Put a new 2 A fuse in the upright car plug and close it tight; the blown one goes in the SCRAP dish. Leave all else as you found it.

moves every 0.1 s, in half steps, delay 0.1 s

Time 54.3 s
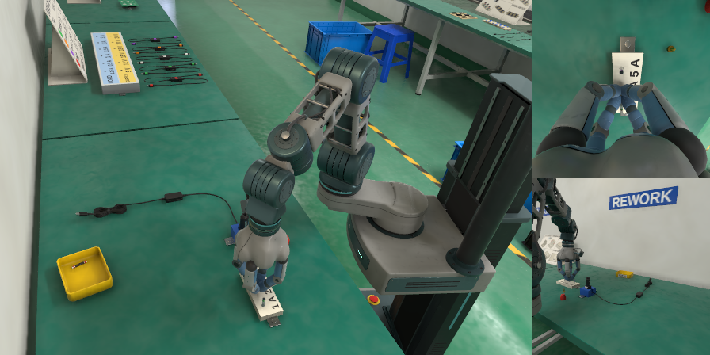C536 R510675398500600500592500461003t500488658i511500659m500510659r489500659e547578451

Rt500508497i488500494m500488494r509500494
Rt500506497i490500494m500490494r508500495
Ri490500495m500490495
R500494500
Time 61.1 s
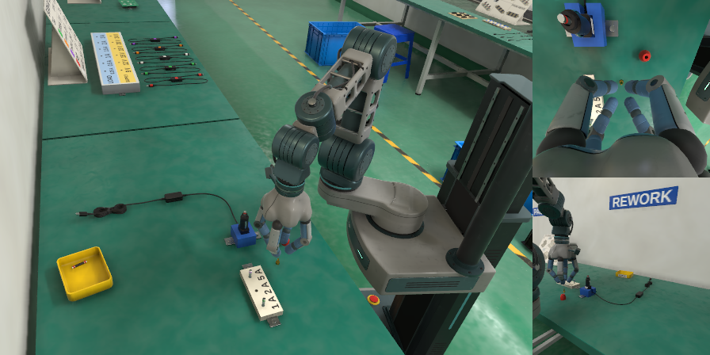C536 R522672422500600500592500461024t500479658i522500657m500521658r478500658e560573473

R500518502
hold
hold
hold
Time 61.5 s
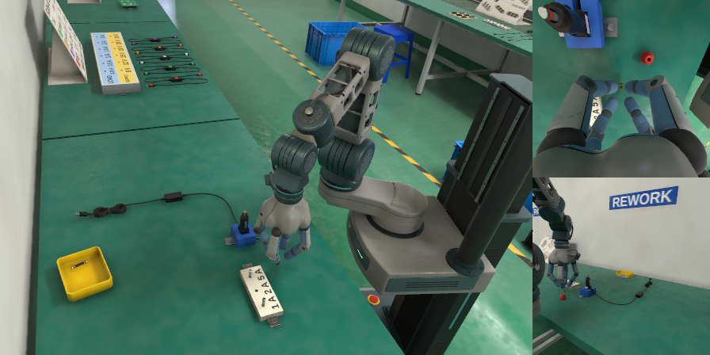C536 R522674422500600500592500461024t500479658i522500657m500521658r478500658e559573472

hold
R500516500
R500530500t500506500i495500500m500495500r506500500
R499534498
R500526500t500506500i495500500m500495500
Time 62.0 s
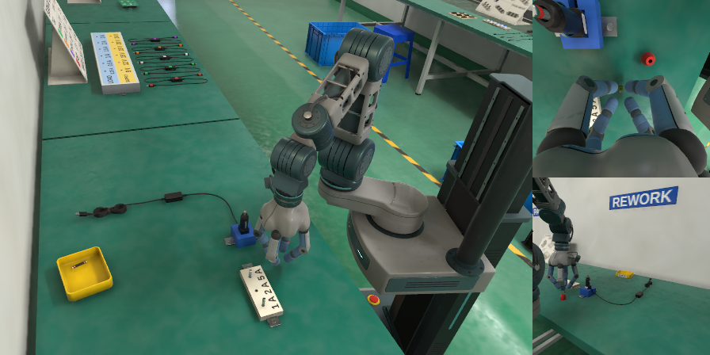C536 R522677422500600501592500461022t500480658i521500658m500520658r479500658e558574471

R500514500t500506500i495500500m500495500r506500500
R500504500t500506500i495500500m500495500r506500500
Rt500506500i495500500m500495500r506500500
Rt500507500i495500500m500494500r506500500
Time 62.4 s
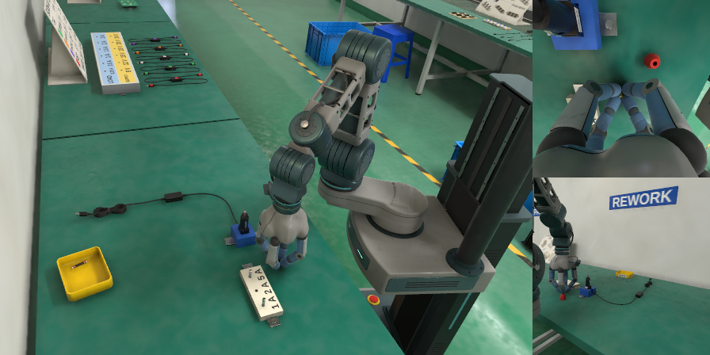C536 R522681422500600500592500461007t500488658i515500658m500514658r486500658e557574469

Rt500506499i494500500m500494500r507500499
Rt500504498i494500499m500498499
Rt500506497i496500498m500496498r505500497
Rt500508496i493500496m500491495r508500496
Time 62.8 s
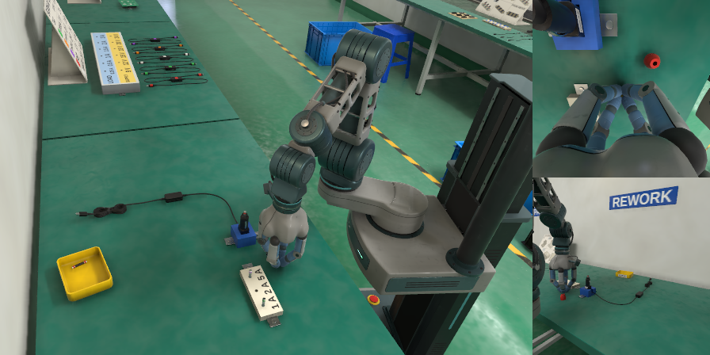C536 R522681422500600500592500461002t500491659i511500659m500512659r490500659e557574469

Rt500509496i492500495m500489494r510500495
hold
Rm500490495r509500495
R500494500
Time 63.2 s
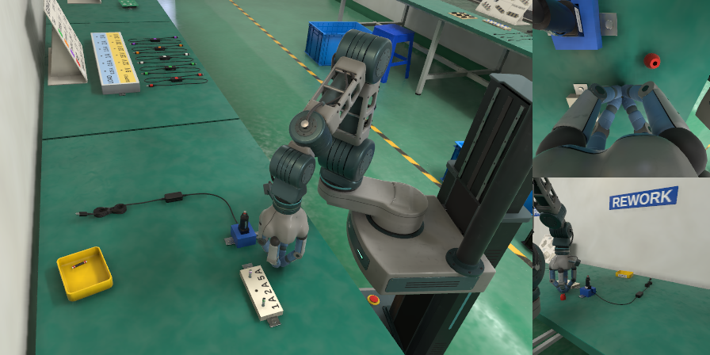C536 R522681422500600500592500461000t500492659i510500658m500511658r491500658e557574469

R500484500
R500468500
R500450500
R498432501
